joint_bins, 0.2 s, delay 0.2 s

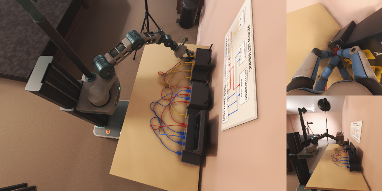R joints -73 33 69 57 33 14 115, 706 429 31, 73 -8 -68, -9 -100 2, 11, tips 0 -17 157, 25 0 157, 0 13 156, 8 0 142. Torso joints 574. Base. Camera 506 -336 1064, -13 36 -92, 99 11 -10

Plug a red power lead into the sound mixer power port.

128 127 128 127 129 129 128 38 128 131 130 128 128 128 128 128 128 126 128 129 128 128 128 128
